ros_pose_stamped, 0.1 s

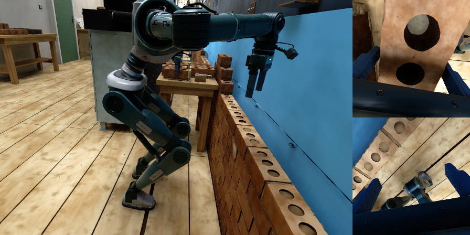R 402 -343 807, 0 0 -100, -54 -84 0, 110. L 109 550 675, -1 0 -100, -12 -99 0, 102. Base. Camera 151 -1027 979, -1 92 -40, 100 5 7
right_pose: {position: {x: 0.4019, y: -0.3427, z: 0.8072}, orientation: {x: 0.959, y: -0.282, z: -0.002, w: 0.001}}
right_gripper: {position: 0.1100}
left_pose: {position: {x: 0.1093, y: 0.5500, z: 0.6749}, orientation: {x: 0.998, y: -0.058, z: -0.003, w: 0.002}}
left_gripper: {position: 0.1020}
base: {forward: 0.0000, left: 0.0000, turn_left: 0.000}

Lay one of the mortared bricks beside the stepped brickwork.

right_pose: {position: {x: 0.4021, y: -0.3427, z: 0.8074}, orientation: {x: 0.959, y: -0.282, z: -0.002, w: 0.001}}
left_pose: {position: {x: 0.1092, y: 0.5499, z: 0.6751}, orientation: {x: 0.998, y: -0.058, z: -0.003, w: 0.002}}
left_gripper: {position: 0.0700}
